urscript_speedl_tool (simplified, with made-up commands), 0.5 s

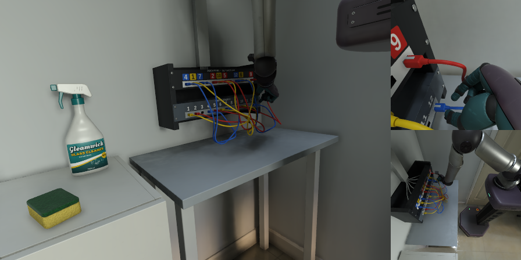R 283 80 951, -31 71 63, 89 0 45, 7, tips 15 31 124, 15 63 126, 6 44 75, -10 40 66, -22 39 59. Base. Camera 1031, -2 20 98, 100 8 0

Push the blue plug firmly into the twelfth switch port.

speedl(in_tool([-0.017, -0.002, 0.030, 0.01, 0.02, -0.01]), a=5)
rq_move(237)
set_thumb([0.000, 0.000, 0.000])
set_index([0.000, 0.000, 0.000])
set_middle([0.000, 0.000, 0.000])
set_ring([0.000, 0.000, 0.000])
set_little([0.000, 0.000, 0.000])
set_base([0.000, 0.000, 0.000])
